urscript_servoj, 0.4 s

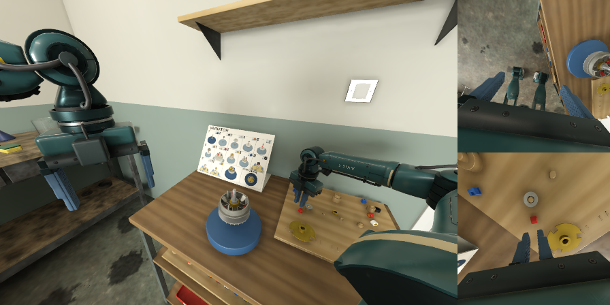R joints 74 88 -83 92 -90 81 96, 379 -536 74, 1 2 -100, -100 4 -1, 16. L joints 122 17 -93 87 -59 97 -108, 416 23 332, 0 0 -100, 0 -100 0, 110. Torso joints 316. Base. Head -30 25. Camera 109 -46 517, 79 -45 -42, -50 -87 0
servoj([1.2930, 1.5398, -1.4400, 1.6043, -1.5695, 1.4091, 1.6741]) # right
rq_move(218) # right
servoj([2.1318, 0.2938, -1.6267, 1.5266, -1.0374, 1.6993, -1.8888]) # left
rq_move(0) # left
set_torso([0.316])
set_base([0.000, 0.000, 0.0000])
set_head([-0.5241, 0.4352])

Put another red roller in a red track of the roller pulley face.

servoj([1.2663, 1.5489, -1.4550, 1.5731, -1.5684, 1.3699, 1.7056]) # right
set_base([0.000, 0.000, -0.0004])
set_head([-0.5230, 0.4354])
